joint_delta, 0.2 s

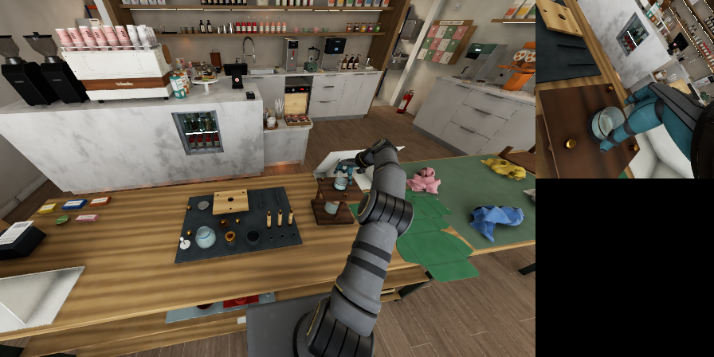R joints 42 51 9 49 26 65 -69, 572 -276 1048, -2 -1 -100, 92 40 -2, 53, tips 13 -6 104, 13 81 106, 5 36 62. Torso joints 590. Base. Head -9 41. Camera 23 145 1571, 74 -11 -66, -15 -99 0

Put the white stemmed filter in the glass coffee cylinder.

R488424514607504470492487t500510500i500493499m500500500 B500500500 E501500
